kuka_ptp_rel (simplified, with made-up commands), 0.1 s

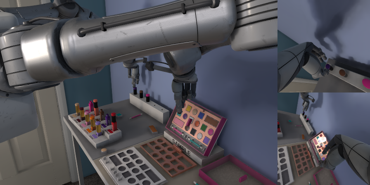R joints 86 86 -93 122 -110 40 -137, 524 -260 250, 0 0 -100, 92 39 -1, 14, tips 15 30 134, 16 72 136, 7 47 80, -11 43 71. L joints 92 35 -121 56 -99 49 -89, 797 242 125, 0 0 -100, -79 -61 0, 33, tips 15 -26 134, 26 -76 136, 6 -75 135, -11 -44 71. Torso joints 791. Camera -79 -683 614, 64 66 -39, 71 -71 -3

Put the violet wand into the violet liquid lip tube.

R: GRIP(13.4)
L: PTP_REL {A1 -0.37, A2 -0.23, A3 -0.02, A4 -0.34, A5 -0.13, A6 -0.20, A7 0.09}
L: GRIP(31.9)
L: SET_thumb({thumb_x 0.2, thumb_y -1.0, thumb_z 0.0})
L: SET_index({index_x 0.2, index_y 1.6, index_z 0.1})
L: SET_middle({middle_x 0.0, middle_y 1.2, middle_z 0.9})
